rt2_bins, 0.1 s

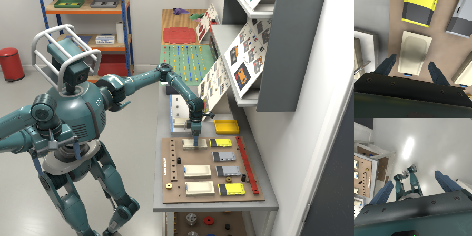R 348 -305 402, 0 1 -100, -30 -95 -1, 110. L 391 433 61, 0 0 -100, 62 -78 0, 85. Base. Camera 1092 -704 1094, -48 67 -56, 81 59 1

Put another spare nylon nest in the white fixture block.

0 128 128 128 128 128 128 0 128 128 128 128 128 128 58 128 128 128
